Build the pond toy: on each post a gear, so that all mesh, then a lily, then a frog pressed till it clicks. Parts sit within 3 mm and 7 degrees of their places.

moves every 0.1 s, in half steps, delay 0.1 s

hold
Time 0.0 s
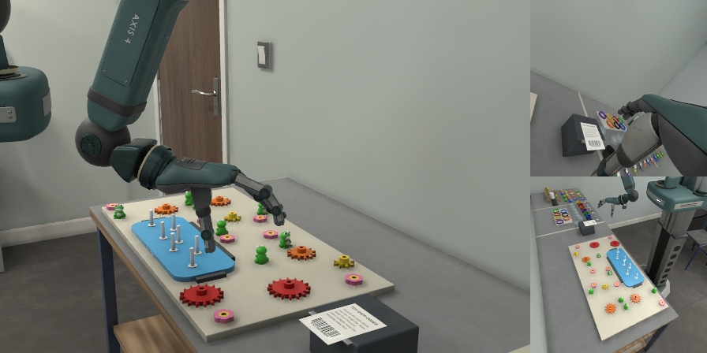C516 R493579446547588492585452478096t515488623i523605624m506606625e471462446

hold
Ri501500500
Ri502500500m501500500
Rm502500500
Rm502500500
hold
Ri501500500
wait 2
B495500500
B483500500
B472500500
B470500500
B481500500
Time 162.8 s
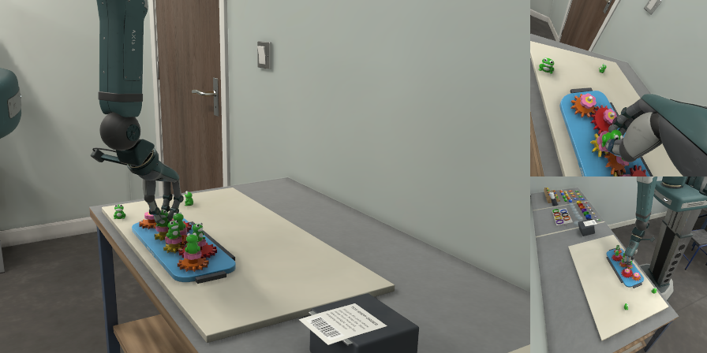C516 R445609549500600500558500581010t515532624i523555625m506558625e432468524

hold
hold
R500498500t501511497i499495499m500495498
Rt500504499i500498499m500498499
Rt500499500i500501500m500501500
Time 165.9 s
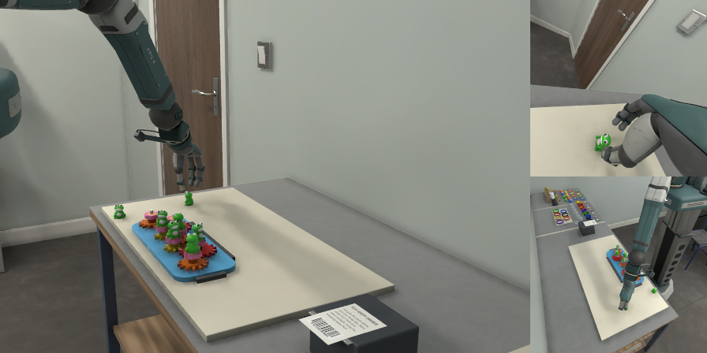C516 R450612617500600500540500592040t515519624i524574626m506575625e419492537

R500514498t500505500i500494500m500496500
R500528498498498500500
R500528500t500505500i500494499m500496500
R500520500t500504500i500494499m501496500
R500512500502500500500t500504500i500495500m501496500
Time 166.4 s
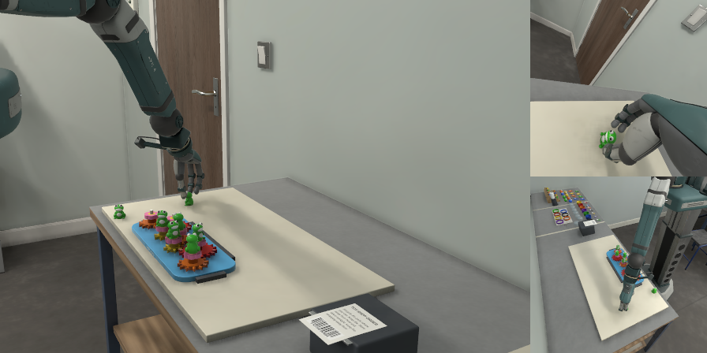C516 R450617617500600499540501592030t516524624i524567625m506570625e420496537

Rt500504500m500496500
Rt500504500i500496500m500496500
Rt500504500i500495500m500496500
Rt499501500i500498500m500496500
Rt500499500i500501500m500496501
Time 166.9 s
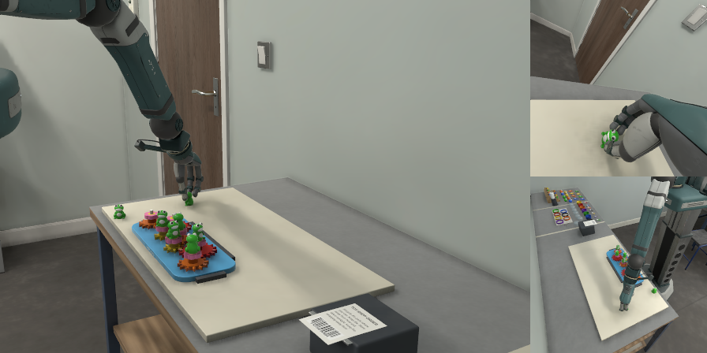C516 R450618617500600500540500592019t515528625i524562626m507564625e420497537

Rm500496501
Rm500495500
Rm500494500
Rt500502500i500499500m500499500
Rt500507498i500497499m500499498
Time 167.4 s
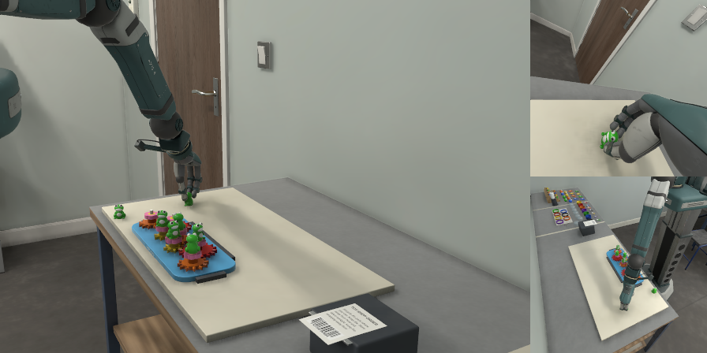C516 R450618617500600500540500592019t515527625i524563626m507558626e420497537

Rt500509498m500498498
R500490496i499497499m499496498
R500470492500500500500i499496499
R501454474500502500500t500507498
R500444446500504500500
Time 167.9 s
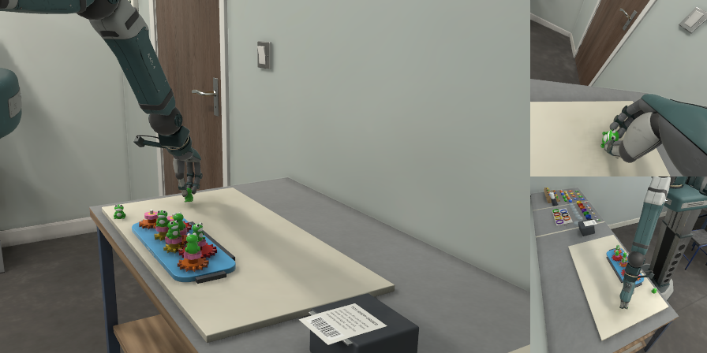C516 R450614616500600500540500592016t515529624i524561625m506558625e420494537

R498448418500506500500t500508498
R498462402498506500500t500509498i500496499m500495498
R497478394498508500500t500510498i499495499
R499490390498510500500
R499496390498510500500
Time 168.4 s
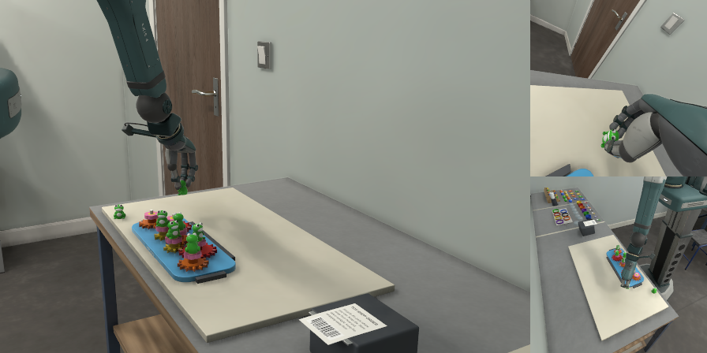C516 R449604592500600501545499589015t515530624i524561625m506558625e422473531

R499500388498510500500
R500502398500512500500t500510497
R500502414500510500500
R499502438498508500500
R501502466t500508498
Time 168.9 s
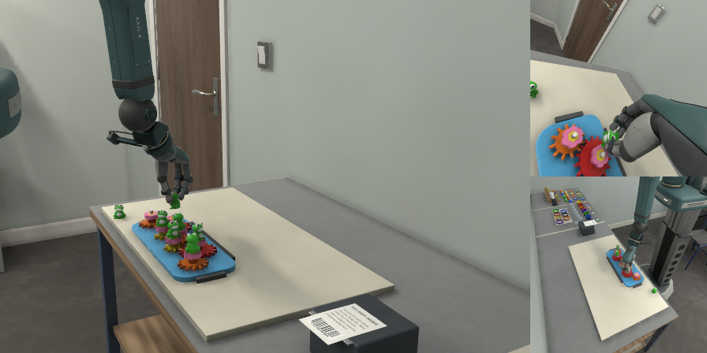C516 R449603565500600501554499584015t515530624i523561625m506558625e427465525

R501502486i500496499m500496499
Rt499507499m500497499
hold
Ri499497499
hold
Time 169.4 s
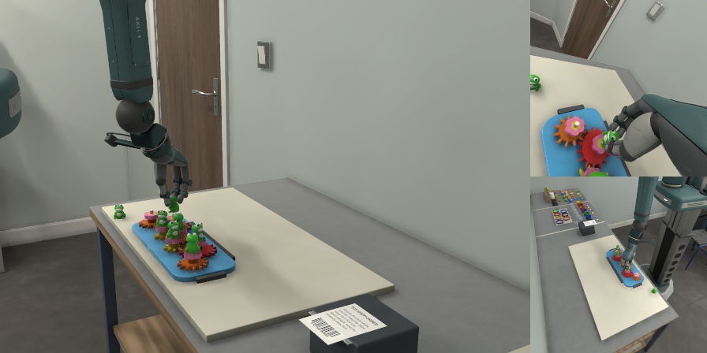C516 R449604562500600500555500584015t515529625i524561625m506558625e428464524

hold
R498504498
R496508496
R498512496
R500512498
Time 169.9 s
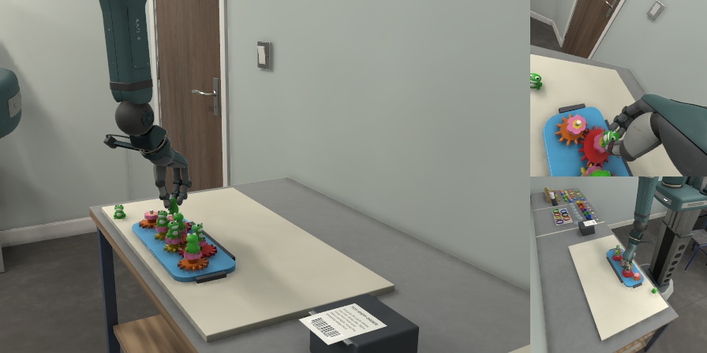C516 R448605562500600500555500584015t514529625i524561625m506558625e428465524

R500508500
hold
hold
hold
Rt501508498
R500502500t501509497i499496498m500496498
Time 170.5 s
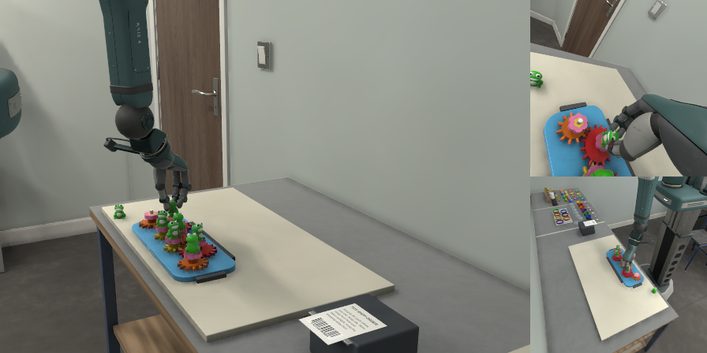C516 R448606562500600500555500584015t514529625i524561625m506558625e429466525

R500514500t501511497i499495498m500495498
R500526500
R500526500
R498524498m500494498
Rt501510497
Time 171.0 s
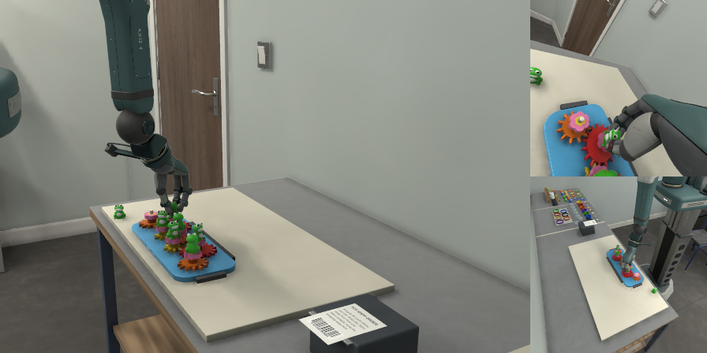C516 R449609562501600501555499584013t515531624i523559624m506558625e429469526

Rt501512496m500493497
R498514498t502514496i499494499
Rt503515496
R498508498t503516495m499493497
R500498498498502502500
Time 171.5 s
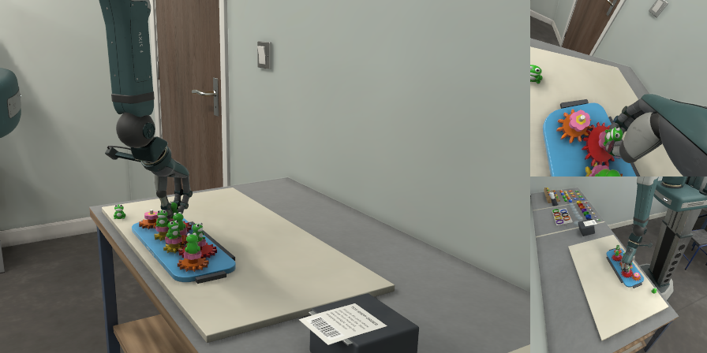C516 R449610562501600501555499584014t514530624i523560625m507558625e430471526

R500486500
R502486500t504515496i499493497
Rt503513497i499493497
Rt503514496i499492497
hold
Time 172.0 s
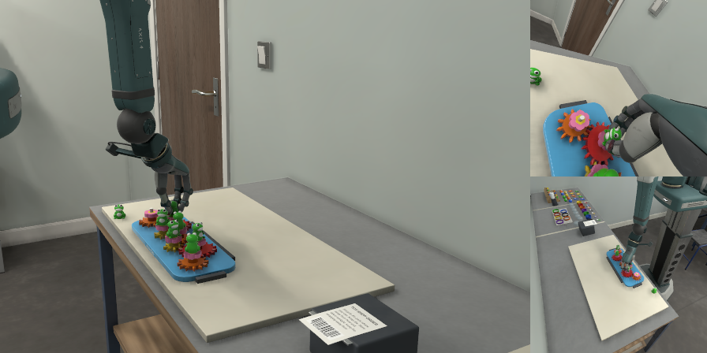C516 R449609562500600500555500583014t515530624i523561625m506559625e429469525

Rt502511497i499494498m500494497
Rt501504499i500498499m500498499
R500498500t500499500i500501500m500501500
Rt500497500i500503500m500504500
R500498500t500495500i500506500m500506500
R500496500t500487500i500512500m500515500
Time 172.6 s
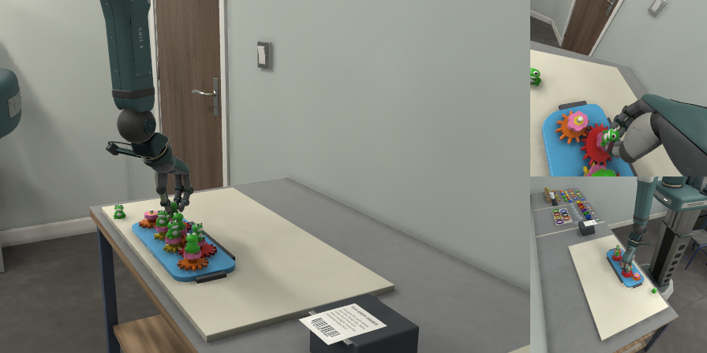C516 R449608562500600500555500583019t515528624i524563625m506561625e429469525

R496494500t500492500
R482494509500496500500
R467494523500490500500
R446496542500484500500
R426498557500478500500
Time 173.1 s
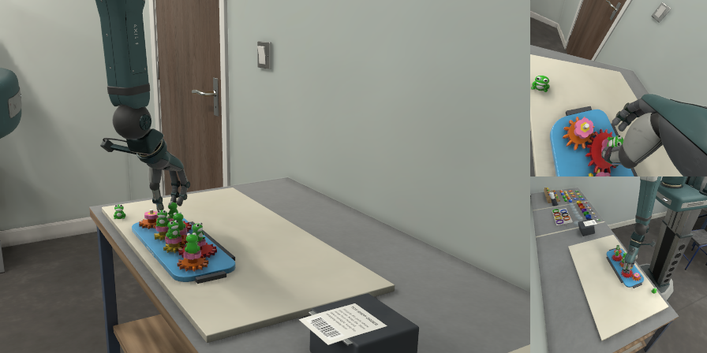C516 R444607566500600500551500586040t515519624i524574625m506574625e427467527

R417500564500476500500
R413502566500476500500
R413504564500478500500
R415508562500478500500
R422512557502480500500
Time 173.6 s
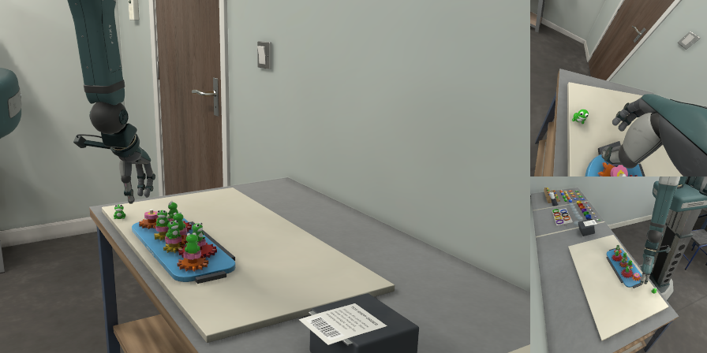C516 R422608583500600500531500595040t515519624i524574625m506574625e412469534

R436516547502486500500
R459518530500492502500
R479516513500496500500
hold
R496502500
